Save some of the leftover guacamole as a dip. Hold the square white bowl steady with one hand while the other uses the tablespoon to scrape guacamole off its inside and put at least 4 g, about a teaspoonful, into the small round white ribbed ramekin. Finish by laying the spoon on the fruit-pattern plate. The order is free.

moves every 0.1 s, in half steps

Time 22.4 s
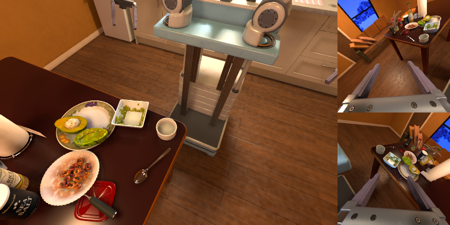C555 R450587429504556417410467473080e479488462 L620577323429548449461533586080e626491382

R500500500500500500496
R498506492501502498500 L495502489
R497514476506504494494 L487504472497500501494
R493530450511506491500 L473508443496498502500
R487544422517510485493 L456514415495498504496
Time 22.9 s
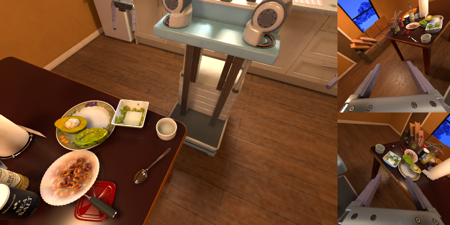C555 R449590424504559419408471473063e478488460 L617578317429547448460534585070e626491380

R485558401522512481500 L439518394495496504500
R483564390524516478494 L427522386495496504496
R482566387526516476500 L419524388497494505500
R480566386527518477494 L411526392497494505496
R481568384527518477500 L404528399498494506500
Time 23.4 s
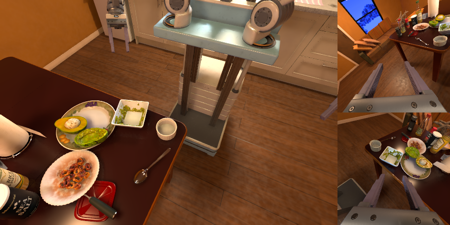C555 R446603402507572430403490480051e471490447 L602583295428543445457534583062e622496366

R481568384527518477494 L397532406501494506497
R481568384524516478500 L391534415503494507500
R481566384524516478494 L385538423504494505496
R483566382524516478500 L381540433507494504500
R483566382527518477493 L378544442507494504497
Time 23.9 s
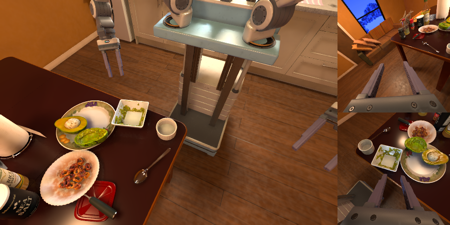C555 R442617378513582444401510491032e462497427 L579590278429542444453530583052e612501353

R483566382527518477500 L375548452509494504500
R483564382526518479494 L371550462511494502496
R484564383524516478500 L371554474513494502500
R483562385524516478500 L370556482513496502497
R485556401522514481500 L372558494514496500500
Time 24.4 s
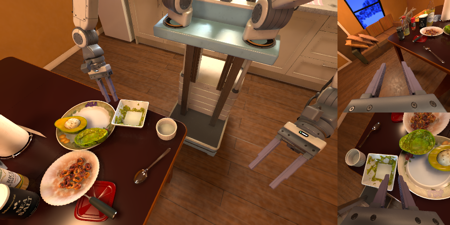C555 R439631354522588458404526505026e457511406 L552601271430546445449522583045e597507343

R489544423517512485500 L372560503514496500496
R492528451511508491500 L375562515516496498500
L375564525517496497497
R498504489 L378568534518496495500
R499500497500502500500 L380568542518496495497
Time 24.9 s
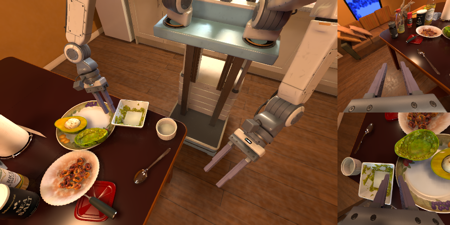C555 R437636346525589463406531511026e455520398 L526614275432553449447513584035e579514339

L384568550518496495500
L389570561519498493496
L396570570518498491500
L400570577518498491497
L405570583518498491500
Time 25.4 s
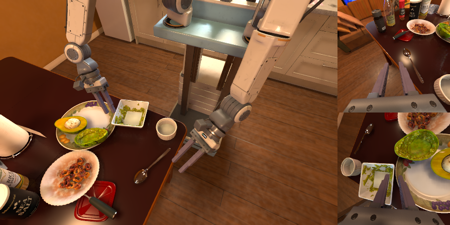C555 R437636345525589463406531512026e455520398 L504629288436563455446505584028e560521341

L410570587518498491500
L427562581516498491500
L444548566513500492500
L465530544
L482516524
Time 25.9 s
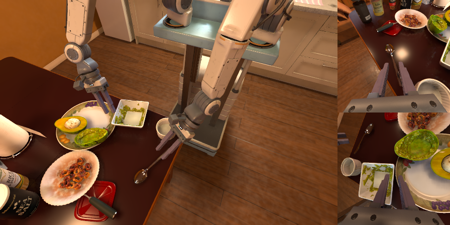C555 R437636346525589463406531512026e455520398 L491640302440570461446500584028e546526347

hold
hold
hold
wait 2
R504512501 L494516494
R512524501 L487534487
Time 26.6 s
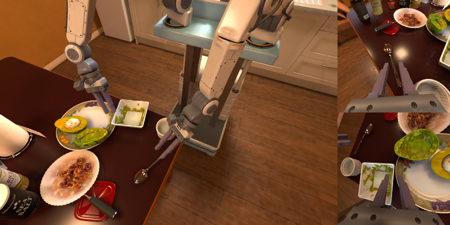C555 R438636346525589463406531512026e455520398 L490641302440570462446500584028e545527347

R516538501 L482556481
R517544499 L478564478500498500500
R517544499 L484558484
R514540497 L489546491
R510528499 L497532498
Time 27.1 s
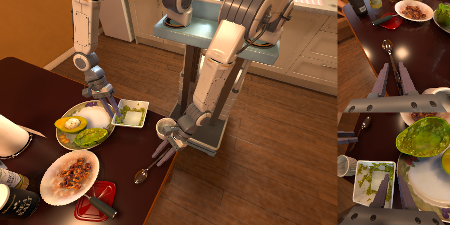C555 R441645345525589463406531512026e454525395 L487652299441571461445500584028e542538344

R506516499 L500522500
L500512500
hold
hold
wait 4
R500500500500500500492 L500502500501500498492
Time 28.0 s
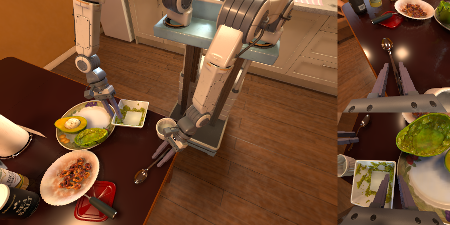C555 R441646345525589463406531512026e454526394 L487654299440570461445500584028e541541343

R500500500500500500474 L500500500501500498472
hold
hold
hold
L500496500
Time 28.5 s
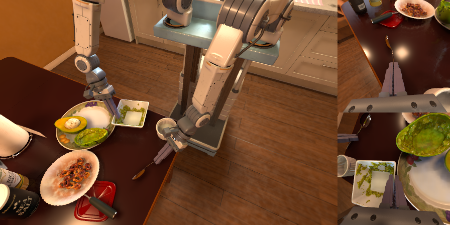C555 R441646345526589463406532512004e454527394 L487654299441571461445500584001e541540343

L500482500
L500460500
L500432500500502500500
L501412503499504497500
L504416508498512492500
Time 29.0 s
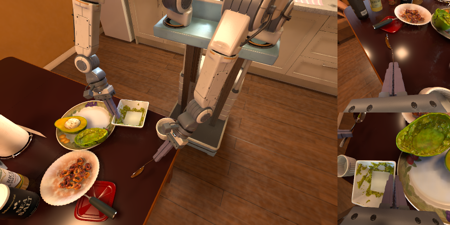C555 R441646345526589463406532512004e453527394 L487645299441571462446500584001e543532345

L508434517497522486500
L510456521498530482500
L509470526497536479500
L509476526497538476500
L508478527495540475500
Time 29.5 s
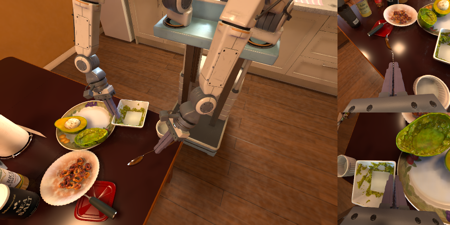C555 R441646345526589463406532512004e453527394 L488635303443578472465507593001e547522349

L504478527495540475500
L501478527495540475500
L499478526495540475500
L497478527495540475500
L495478526497540476500
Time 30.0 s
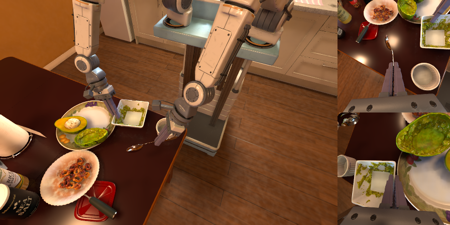C555 R441646345526589463406532512004e453527394 L488630309452586485494514599001e548517352

L491480528497540476500
L491480528495540475500
L488480528495540475500
L484478528495540475500
L480480530496540473500
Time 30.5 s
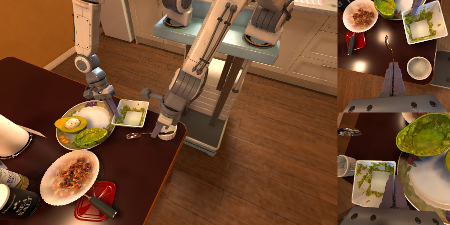C555 R441646345526589463406532512004e453527394 L486626315464593494525516596001e545515356

L477480530496540473500
L476480532495540475500
L473480533495540475500
L471482536495540475500
L467482538495538475500
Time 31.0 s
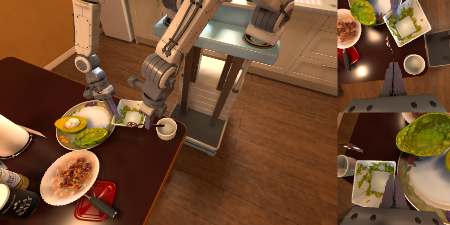C555 R441646345526589463406532512004e453527394 L480622321481598499554511584001e539518360

L466482540497538476500
L463484540497538476500
L466486540496538478500
L469488535496532481500
L478492526497524486500
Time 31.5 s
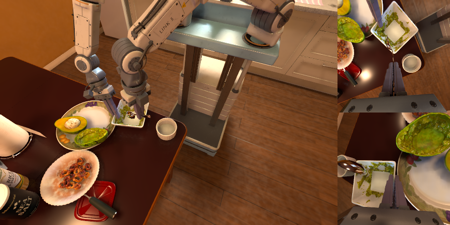C555 R441646345526589463406532512004e453527394 L473619329497600499575503566001e531524365

L486496517
L493498507
hold
hold
hold
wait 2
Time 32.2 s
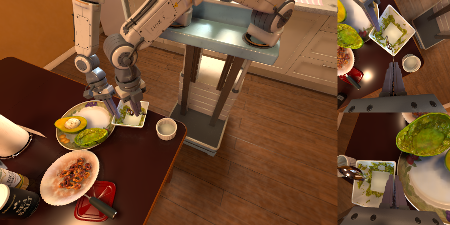C555 R441646345526589463406532512004e453527394 L471618331501600499579500562001e529526366

L504502493503496502500
L507506486507488507500
L512512475514480512500
L516516470518472517500
L516520465521468519500
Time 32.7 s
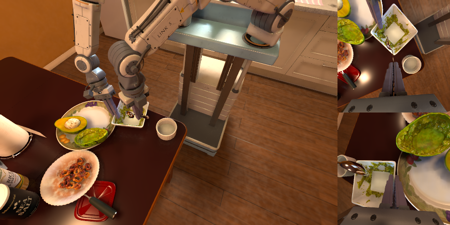C555 R441646345526589463406532512004e453527394 L473620328495600505573500569001e532526363

L516522465522466522500
L516522465522466522500
L515522467522466522500
L514520468523466520500
L512522472523466520500
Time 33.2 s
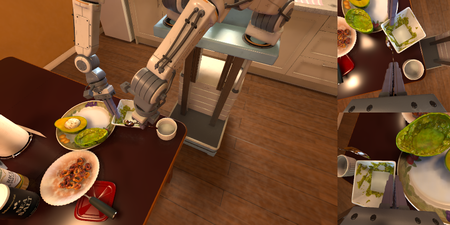C555 R441646345526589463406532512004e453527394 L476625321478596517554498584001e538527354

L509522472523466520500
L508522474522466522500
L507522476522466522500
L504520476522466522500
L502520479522466522500
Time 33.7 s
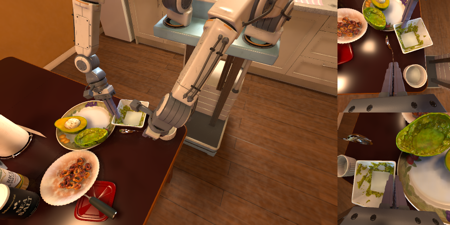C555 R441646345526589463406532512004e453527394 L478629316459588524533490594001e543531346

L499520480523466520500
L498518482523466520500
L495518482523466520500
L493518481522466522500
L491518482520466521500
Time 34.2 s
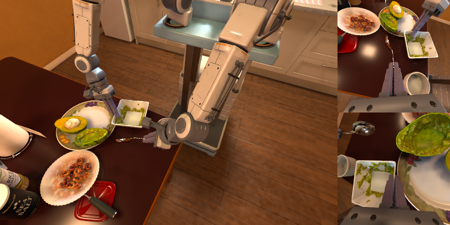C555 R441646345526589463406532512004e453527394 L477633312441577525512478597001e547536341

L492532480518472517500
L491546474513478513500
L492564468
L492574468
L495570475
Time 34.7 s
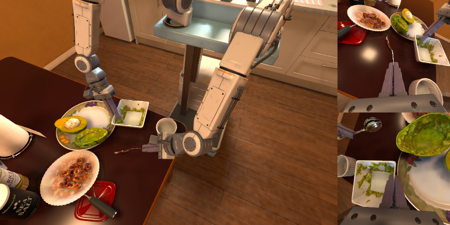C555 R441646345526589463406532512004e453527394 L475643307431569522500470595001e548548336

L497558483
L499540490
L501526496500500500529
hold
L500506500
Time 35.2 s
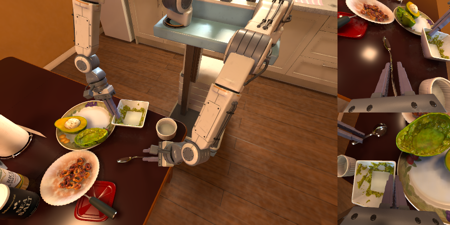C555 R441646345526589463406532512004e453527394 L475652305431569522500469595030e548557335

hold
hold
hold
hold
hold
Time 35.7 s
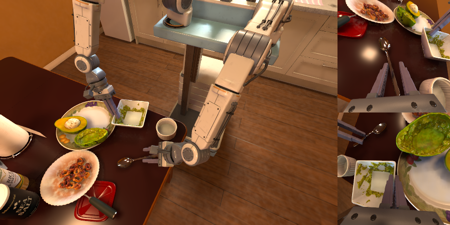C555 R441646345526589463406532512004e453527394 L475652305431569522500469595030e548557335

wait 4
L499500497493494500500
L498500496484488502500
L499502494477480502500
L502504494472476503500
L502506494470474502500
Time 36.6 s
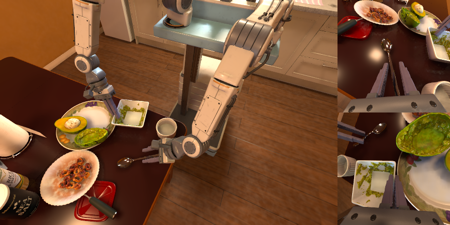C555 R441646345526589463406532512004e453527394 L474652304429570508492480598030e546551337

L504508493468474500497
L504508493471476500500
L504508493474480499500
L504506493483486501500
hold
